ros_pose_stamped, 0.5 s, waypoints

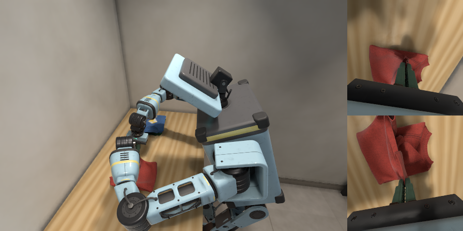R 507 -62 913, 10 7 -99, 99 -1 10, 4. L 510 97 912, 11 -7 -99, 99 -6 11, 4. Base. Camera 200 680 1650, 11 -84 -54, -99 -13 1
right_pose: {position: {x: 0.5071, y: -0.0616, z: 0.9130}, orientation: {x: 0.707, y: 0.704, z: 0.061, w: 0.011}}
right_gripper: {position: 0.0042}
left_pose: {position: {x: 0.5101, y: 0.0974, z: 0.9122}, orientation: {x: 0.727, y: 0.684, z: 0.016, w: 0.061}}
left_gripper: {position: 0.0037}
base: {forward: 0.0000, left: 0.0000, turn_left: 0.000}

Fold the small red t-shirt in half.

right_pose: {position: {x: 0.5091, y: -0.0618, z: 0.9119}, orientation: {x: 0.707, y: 0.704, z: 0.060, w: 0.009}}
right_gripper: {position: 0.0000}
left_pose: {position: {x: 0.5121, y: 0.0976, z: 0.9109}, orientation: {x: 0.727, y: 0.684, z: 0.015, w: 0.060}}
left_gripper: {position: 0.0001}
base: {forward: 0.0002, left: 0.0000, turn_left: 0.000}
